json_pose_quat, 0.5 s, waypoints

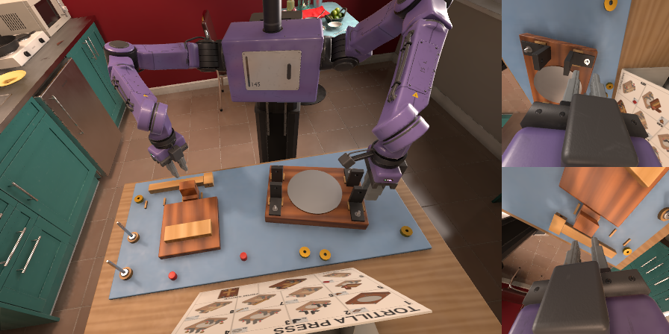R 496 -266 140, 0 1 -100, 85 -53 0, 24. L 553 285 167, 0 1 -100, 100 4 0, 24. Base. Camera 948 78 709, -64 -16 -76, -14 99 -9
{"right": {"position": [0.496, -0.266, 0.140], "rotation": [0.002, -0.875, -0.485, -0.002], "gripper": 0.024}, "left": {"position": [0.553, 0.285, 0.167], "rotation": [0.003, -0.694, -0.720, -0.004], "gripper": 0.024}, "base": [0.000, 0.000, 0.000]}

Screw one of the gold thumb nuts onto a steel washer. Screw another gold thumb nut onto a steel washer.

{"right": {"position": [0.497, -0.263, 0.140], "rotation": [0.001, -0.875, -0.485, -0.001]}, "left": {"position": [0.552, 0.288, 0.166], "rotation": [0.002, -0.694, -0.720, -0.003]}, "base": [0.000, 0.000, 0.130]}
